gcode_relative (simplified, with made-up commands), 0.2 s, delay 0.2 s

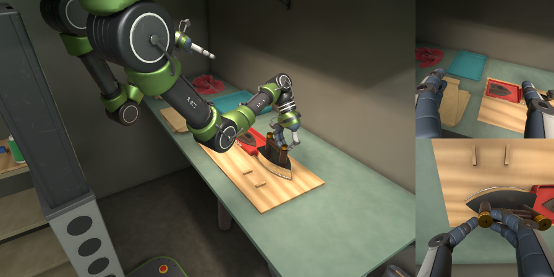R 629 -201 1043, 0 0 -100, 9 100 0, 17, tips 0 -18 144, 12 17 146, -12 15 146. L 551 223 1334, 82 0 -58, 0 -100 1, 126, tips 0 75 145, 12 -74 147, -12 -74 147. Base. Camera -109 -708 1646, 49 68 -55, 79 -61 -4

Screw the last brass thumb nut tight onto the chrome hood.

T1 G91 G1 X0.8 Y0.9 Z0.5 A0.1 B-0.1 C22.5 S23.3
T1 M100 (index) 0.0 1.4 0.1
T1 M100 (middle) 0.0 1.4 0.2
T2 G91 G1 X-0.4 Y0.1 Z0.2
